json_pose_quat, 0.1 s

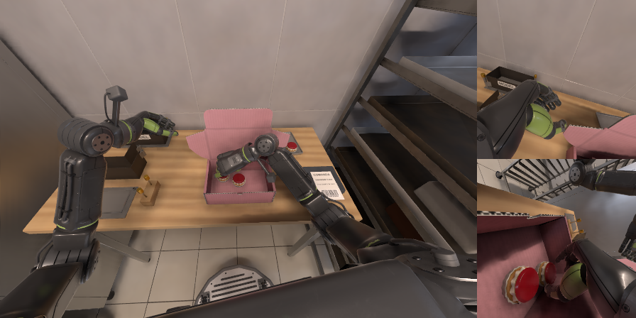R 477 -28 46, 43 24 -87, -32 94 10, 32, tips 14 15 124, 15 78 126, 6 45 66, -10 42 58, -22 41 53. L 547 120 230, 25 -73 -64, -95 -33 0, 28, tips 15 -25 124, 21 -69 125, 4 -68 125, -12 -69 122, -28 -71 109. Base. Head -11 49. Camera 100 -14 555, 65 -12 -75, -19 -98 0
{"right": {"position": [0.477, -0.028, 0.046], "rotation": [0.240, -0.144, 0.956, 0.088], "gripper": 0.032, "thumb": [0.014, 0.015, 0.124], "index": [0.015, 0.078, 0.126], "middle": [0.006, 0.045, 0.066], "ring": [-0.010, 0.042, 0.058], "little": [-0.022, 0.041, 0.053]}, "left": {"position": [0.547, 0.120, 0.230], "rotation": [0.247, 0.737, -0.525, 0.346], "gripper": 0.028, "thumb": [0.015, -0.025, 0.124], "index": [0.021, -0.069, 0.125], "middle": [0.004, -0.068, 0.125], "ring": [-0.012, -0.069, 0.122], "little": [-0.028, -0.071, 0.109]}, "base": [0.000, 0.000, 0.000], "head": [-0.189, 0.849]}

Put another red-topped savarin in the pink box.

{"right": {"position": [0.471, -0.029, 0.087], "rotation": [0.240, -0.145, 0.956, 0.087], "gripper": 0.045, "thumb": [0.014, 0.003, 0.124], "index": [0.015, 0.091, 0.126], "middle": [0.006, 0.044, 0.070], "ring": [-0.010, 0.040, 0.061], "little": [-0.022, 0.040, 0.055]}, "left": {"position": [0.546, 0.120, 0.230], "rotation": [0.247, 0.737, -0.526, 0.345], "gripper": 0.029, "thumb": [0.015, -0.026, 0.125], "middle": [0.004, -0.069, 0.125], "little": [-0.027, -0.071, 0.109]}, "head": [-0.187, 0.848]}
